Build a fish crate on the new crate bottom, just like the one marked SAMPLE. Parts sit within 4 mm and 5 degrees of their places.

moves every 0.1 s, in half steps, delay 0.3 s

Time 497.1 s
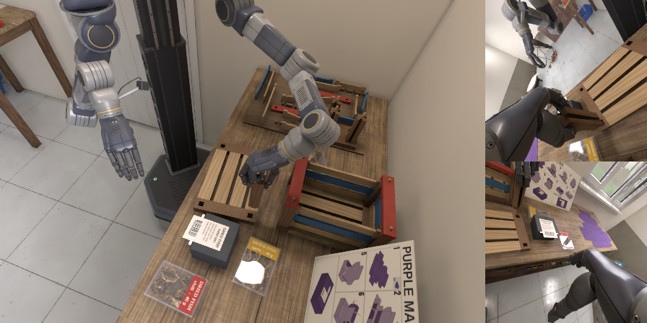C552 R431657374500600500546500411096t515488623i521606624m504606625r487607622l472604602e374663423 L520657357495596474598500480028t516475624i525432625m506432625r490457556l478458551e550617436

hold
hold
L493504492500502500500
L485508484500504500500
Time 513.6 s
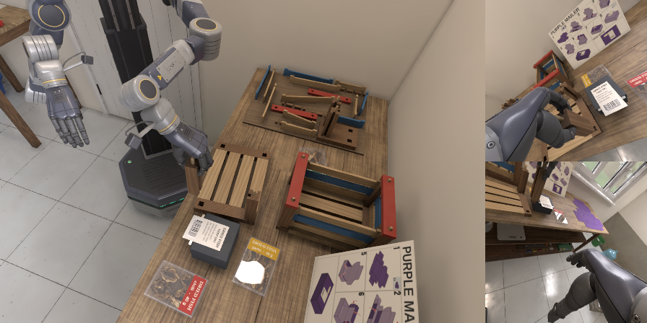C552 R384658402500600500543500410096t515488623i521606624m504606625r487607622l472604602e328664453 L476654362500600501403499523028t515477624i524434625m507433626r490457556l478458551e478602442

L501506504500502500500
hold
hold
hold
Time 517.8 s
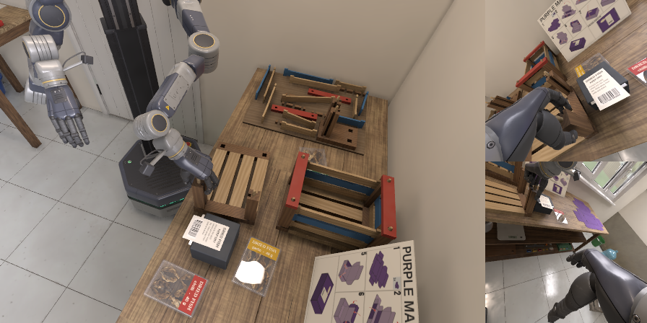C552 R384658402500600500543500410096t515488623i521606624m504606625r487607622l472604602e328664453 L478672362501600501403500524041t515482624i524426625m506426626r490459561l478460555e477611443

Lr500500502
hold
L501494504r500500501l500500501
L501470504
L501442504
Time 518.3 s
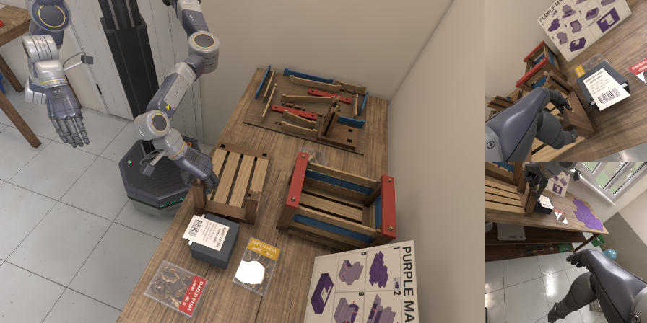C552 R384658402500600500543500410096t515488623i521606624m504606625r487607622l472604602e328664453 L478672362501600501403500524041t515481624i523426625m506425626r490459566l479461559e477611443

L505422507e515460500
L512416513498500501500e528454506
L538428534
L567448559496500501500m500499500
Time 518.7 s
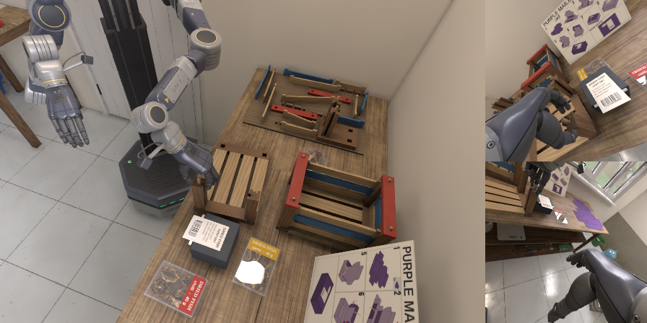C552 R384658402500600500543500410096t515488623i521606624m504606625r487607622l472604602e328664453 L478661363501600501403501524041t515481624i523426625m506425626r490460566l478461559e479606443

L588470574494502502500
L598488581494502502500t500501500i500499500e608506580
L599496585494500502500e599504591
L597494586494500502500m500499500e586506597
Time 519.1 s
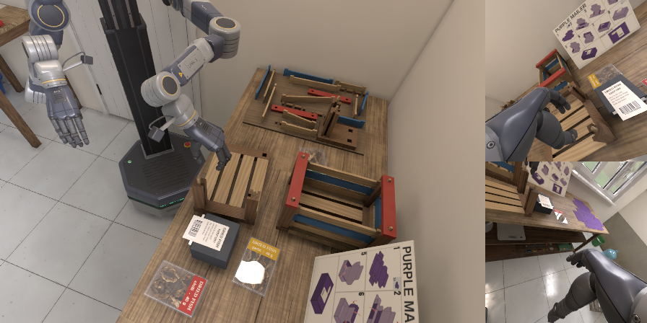C552 R384658402500600500543500410096t515488623i521606624m504606625r487607622l472604602e329664453 L491649373500600498403501525041t515481624i523426625m506425626r490460566l478461559e498601452

L596494584496502501500i500499500e573508600
Re499500498 L598494583496502501500t500501500e562508605
L598494583494502502500e552506608
L598494583494502502500t500501500i500499500e542506608
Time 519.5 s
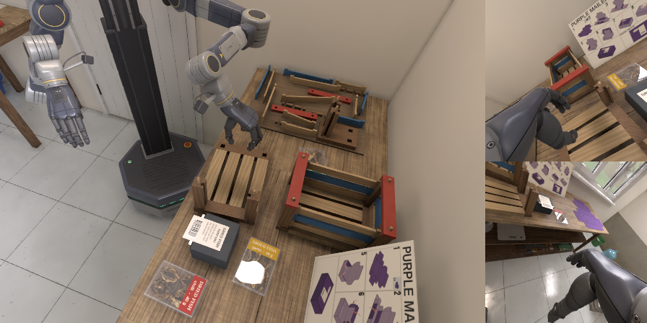C552 R384658402500600500543500410096t515488623i521606624m504606625r487607622l472604602e329664454 L513648391499600493403501526043t515482624i523425625m506424626r490460566l478461559e518603474

Re499500496 L596492584494500502500e531508608
L596492584494500502500t500501500i500499500m500499500e519510607
L596494582494502502500e510508606
L596496582494502502500t500501500i500499500e502510596
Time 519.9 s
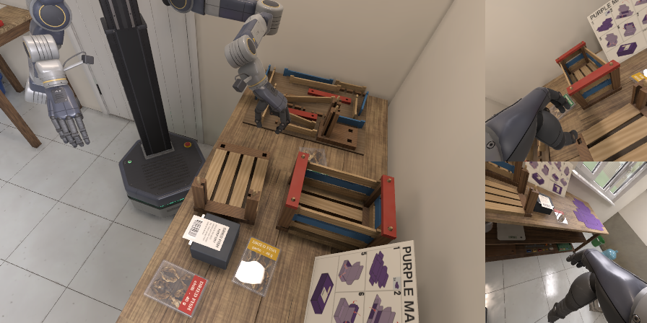C552 R384658402500600500543500410096t515488623i521606624m504606625r487607622l472604602e328664453 L535647409497599489404500527044t515483624i523424625m506424626r490460566l478461559e528604499

L596494584494500500500t500501500e495510590
L596492584494500500500t500501500i500499500m500499500e490512582
L596492582494502502500e487510570
L596494582494502502500t500501500i500499500e485510560
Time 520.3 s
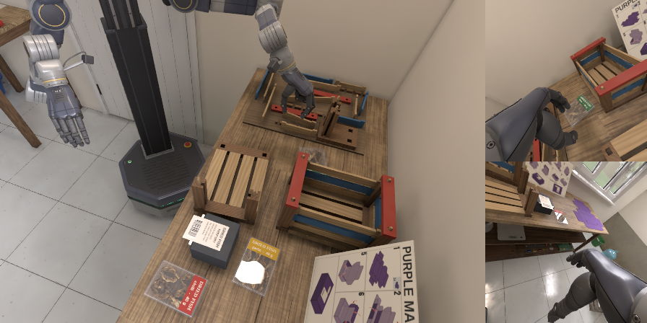C552 R385657403500600500543500410096t515488623i521606624m504606625r487607622l472604602e328664453 L556646427496599485404500528046t515483624i524423625m506423626r490460566l478461559e529606521

L596494582494500500500e486506551
L596494582494500500500t500501500i500499500m500499500e488504539
L596492584494502500500t500501500
L593496581494502500500t500501500i500499500
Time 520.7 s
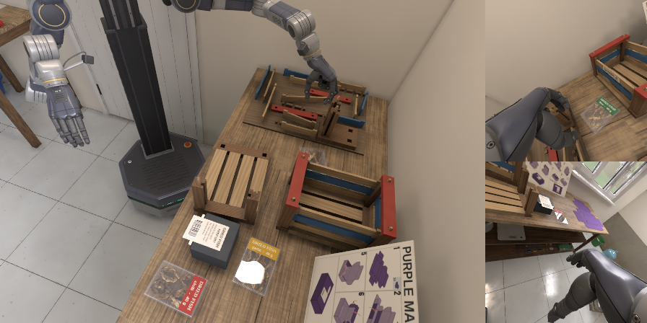C552 R385657403500600500543500410096t515488623i521606624m504606625r487607622l472604602e328664453 L578645444494598480404500529048t515484624i524422625m506422626r490460566l478461559e526608535

L580516571496500500500
L564536556496500501500e497516497
L538548534e497516497
L512548514
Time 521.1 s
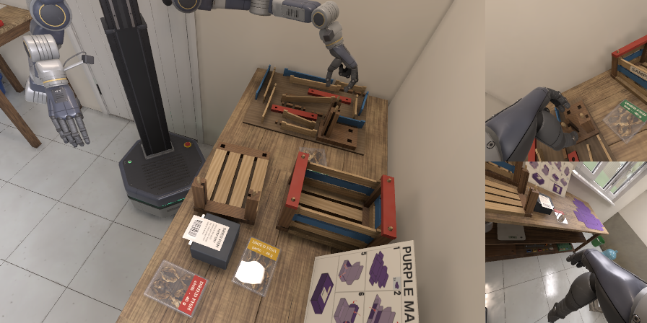C552 R385657403500600500543500410096t515488623i521606624m504606625r487607622l472604602e328664453 L598646461492597476404500530049t515485624i524421625m506421626r490460566l478461559e524611538

L499530503
L498508501
hold
hold
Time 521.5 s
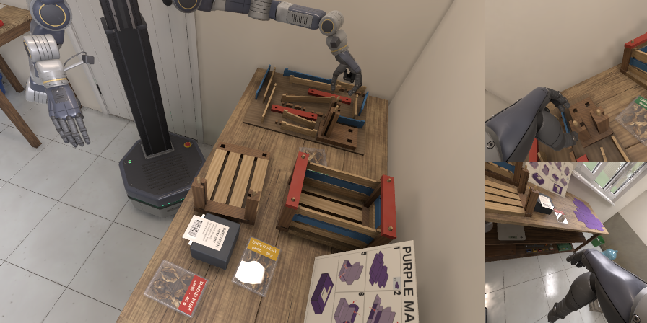C552 R385658403500600500543500410096t515488623i521606624m504606625r487607622l472604602e328664453 L604655466492597475405499530049t515485624i524421625m506421626r490460566l478461559e523615538

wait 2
L496496500
L495496498
hold
L496498500
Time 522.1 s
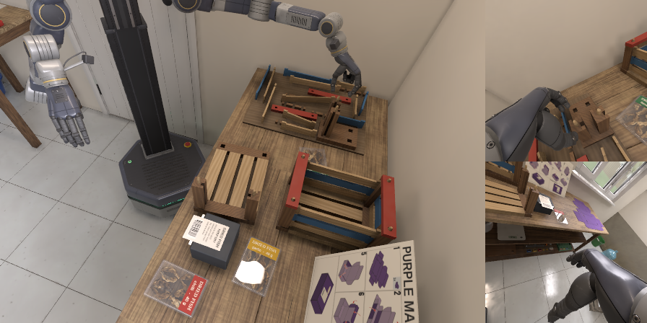C552 R385657403500600500543500410096t515488623i521606624m504606625r487607622l472604602e328664453 L604655466492597475405500530049t515485624i524421625m506421626r490460566l478461559e523615538

hold
hold
L496516500
L494536500
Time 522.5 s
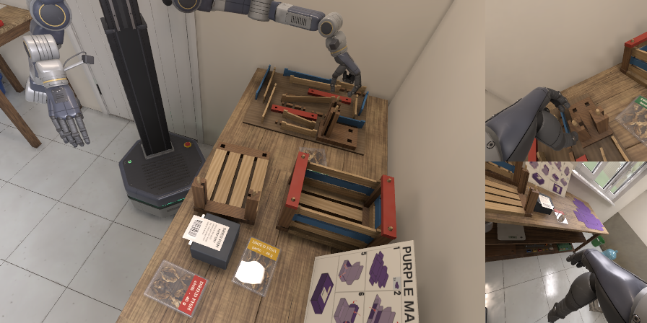C552 R385657403500600500543500410096t515488623i521606624m504606625r487607622l472604602e328664453 L603655466492597476405500530049t515485624i524421625m506421626r490460566l478461559e523615538

L494548500499500498500
L496548501
L498544501
L498538501t500495500i500504500m500505500
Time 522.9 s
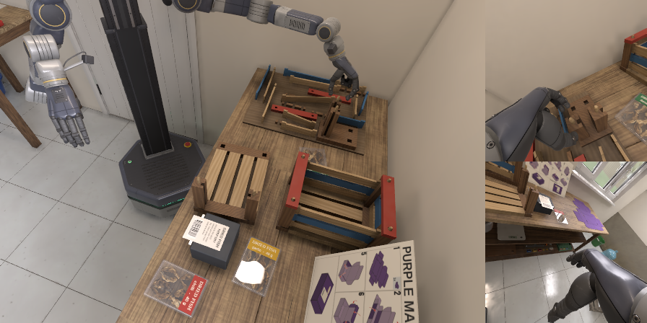C552 R385657403500600500543500410096t515488623i521606624m504606625r487607622l472604602e328664453 L603662465492597475405500530049t515485624i524421625m506421626r490460566l478461559e522619538

L496522501i500505500m500506500
L498506501t500495500i500505500
L498498501t500495500i500505500m500506500
Lt500496500i500505500m500506500
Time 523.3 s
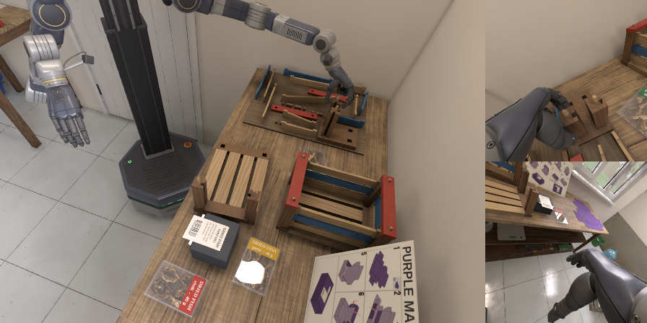C552 R385657403500600500543500410096t515488623i521606624m504606625r487607622l472604602e328664453 L603670465492597475405500530043t515482624i524424625m506425626r490460566l478461559e521623537

Lt500496500i500505500m500506500
Lt500496500i500505500m500506500
Lt500500499i500505500m500501499
Li500505500
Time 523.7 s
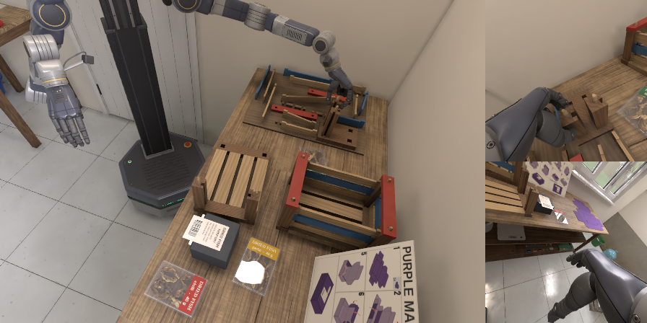C552 R385657403500600500543500410096t515488623i521606624m504606625r487607622l472604602e328664453 L603671465493597475405500530033t515478625i524430625m506431626r490460566l478461559e521623537

Lt501488498i500504499m500506498r500500499l500500499
Lt502476494i499508497m499512496r500500497l501500498
L496494501t503468491i498512496m499515495l501499497
L496470501t503471491i498513496m499515494r500500497e506482504
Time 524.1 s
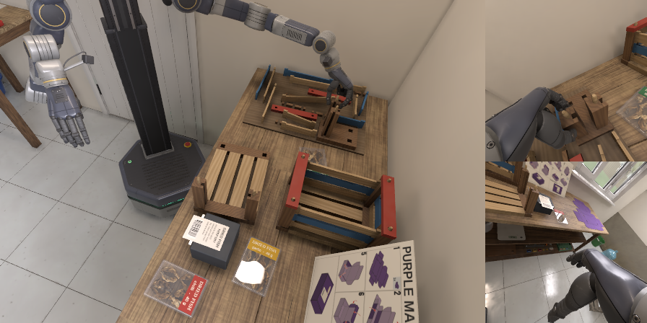C552 R385657403500600500543500410096t515488623i521606624m504606625r487607622l472604602e328664453 L603671465493597475405500530031t515479624i524433626m506432625r490460566l478461559e521623537

L498444501r500500497l501499497e509468507
L498428501m500515494
L496422501r500500497l500500498
L496420501r500500497l500500498
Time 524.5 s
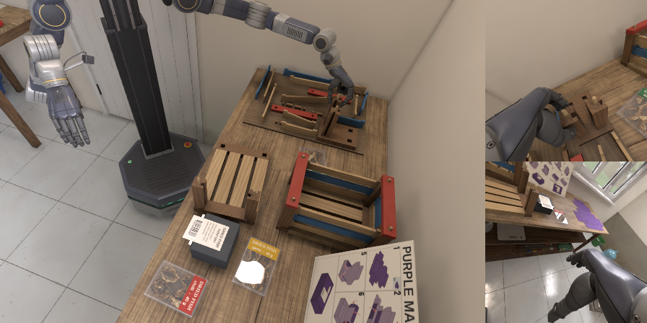C552 R385657403500600500543500410096t515488623i521606624m504606625r487607622l472604602e328664453 L603665465493597475405500530028t515476624i523433625m506433625r490460562l479460556e522620538

L496422501
L494420500r500499497l500499498e509456501
L486418497e508452503
L466420490
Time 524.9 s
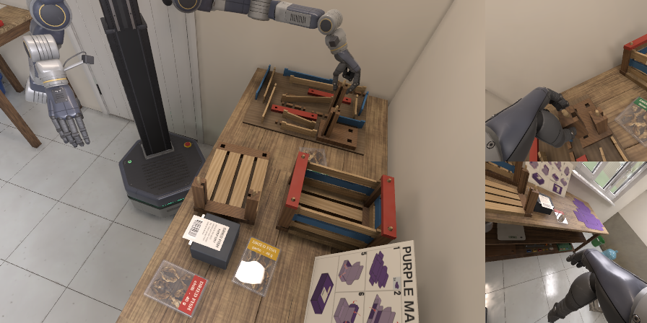C552 R385657403500600500543500410096t515488623i521606624m504606625r487607622l472604602e328664453 L603648466493597475404500530028t515476624i524433625m507433625r490460559l479460553e524613538

L441428483t502472491r500499499l500499499
L414450474500498500500
L392472468e491488525
L379488462501498502500r499499499e490490523
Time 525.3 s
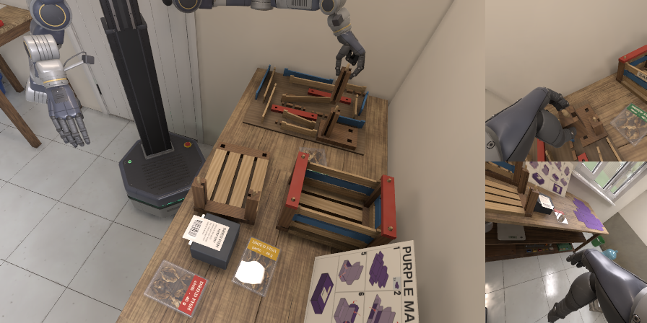C552 R385657403500600500543500410096t515488623i521606624m504606625r487607622l472604602e328664453 L596632463493597475404501530028t515476624i524433625m507433625r490459557l478459552e524604541

L375498462501498502500e493492516
L374500460e498496505
L376500459499498503500e504494494
L376498459e510488481
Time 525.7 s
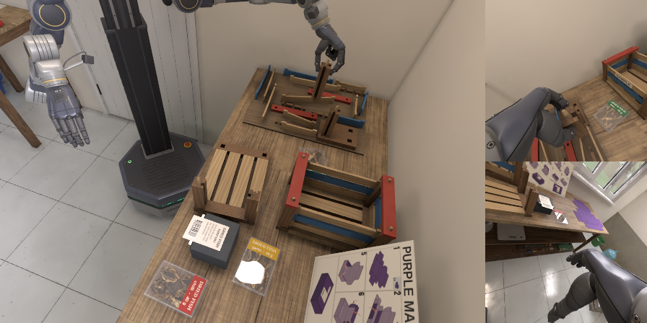C552 R385657403500600500543500410096t515488623i521606624m504606625r487607622l472604602e329664453 L571628455494597475404501528028t515476624i524433625m507433625r490458556l478458551e522602546

L374498460500498500500e516486464
L374498460500498500500e520484449
L374500460501498502500e524478436
L376500459501498502500e525474419
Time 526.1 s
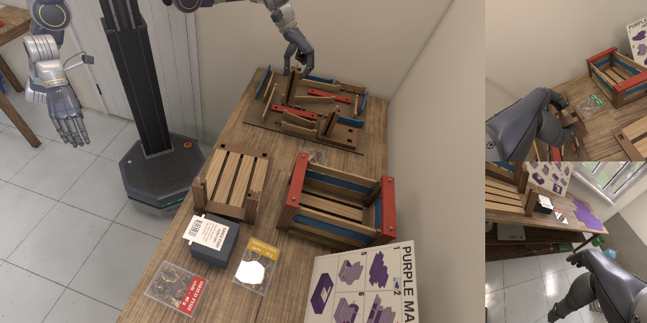C552 R385657403500600500543500410096t515488623i521606624m504606625r487607622l472604602e328664453 L544628447494597475403501526028t515476624i524433625m507433625r489457556l478458551e524600543

L376500459e522474400
L378504461501498502500e517472387
L384512463e506452386
L404530470e496460400
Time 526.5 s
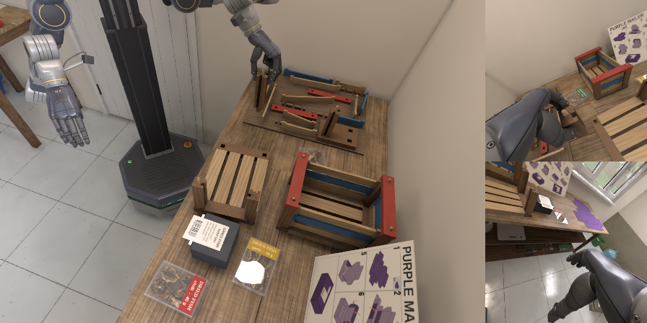C552 R385657403500600500543500410096t515488623i521606624m504606625r487607622l472604602e328664453 L517629438494597475403501524028t515476624i524433625m507433625r489457556l478458551e529595526

L429550479500498500500
L454562488
L476564494
L491562499e498530486
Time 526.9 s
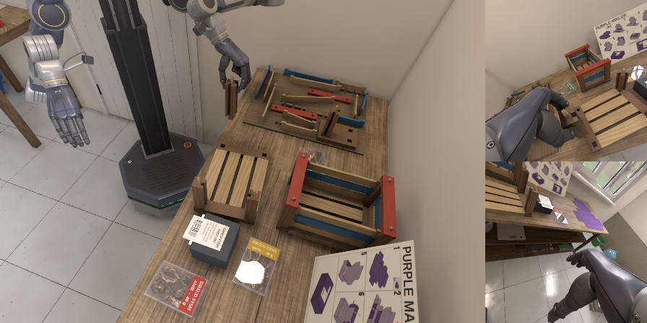C552 R384658402500600500543500410096t515488623i521606624m504606625r487607622l472604602e329664453 L496636431495597475403500523028t515476624i524433625m507433625r489457556l478458551e529589504

L496558501e500526494
L499556503e498528501
L499554503e500526500
L499552503e499522496
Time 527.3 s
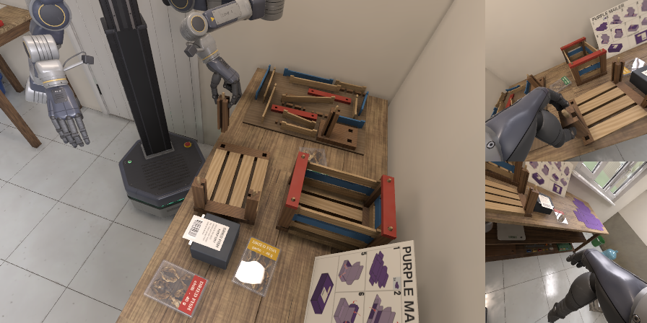C552 R384658403500600500543500410096t515488623i521606624m504606625r487607622l472604602e329664453 L493650430494597475403500522028t515476624i524433625m507433625r489457556l478458551e528596499

L499546503
L499526503
hold
Lm499516493
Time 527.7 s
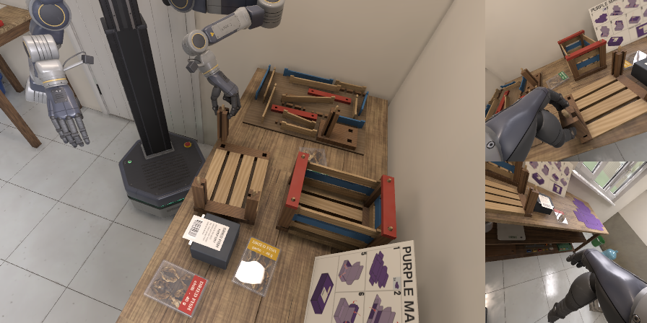C552 R384658403500600500543500410096t515488623i521606624m504606625r487607622l472604602e329664453 L493661430494597475403500523028t515476624i524433625m507433625r489457556l478458551e528601498

hold
hold
hold
hold
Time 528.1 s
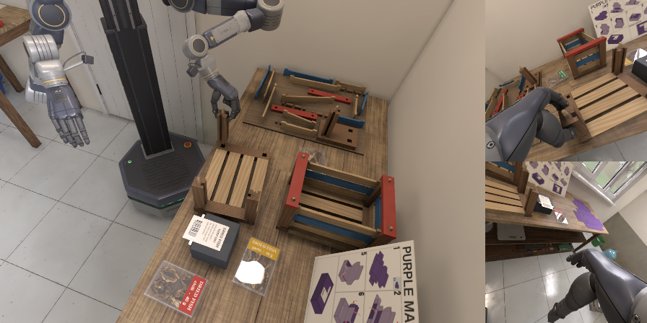C552 R384658403500600500543500410096t515488623i521606624m504606625r487607622l472604602e329664453 L493662430494597475403500522028t515476624i524433625m506433625r489457556l478458551e528602498

L501500502
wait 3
L501512502
L500524500499502503500
L498522501
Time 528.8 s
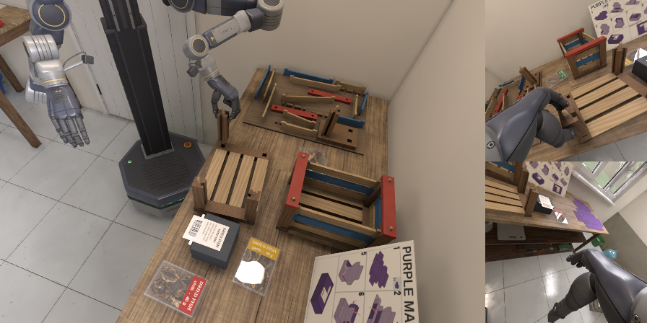C552 R384658402500600500543500410096t515488623i521606624m504606625r487607622l472604602e329664453 L493663430494597475403500522028t515476624i524433625m506433625r489457556l478458551e528602499

L499510503
L499506503
L499506503
L498508501
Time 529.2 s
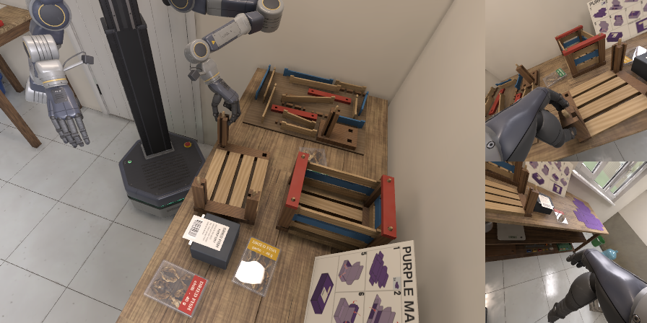C552 R384658402500600500543500410096t515488623i521606624m504606625r487607622l472604602e329664453 L493667430493596475403499523028t515476624i524433625m506433625r489457556l478458551e528605500

L500508500
hold
hold
L499498503
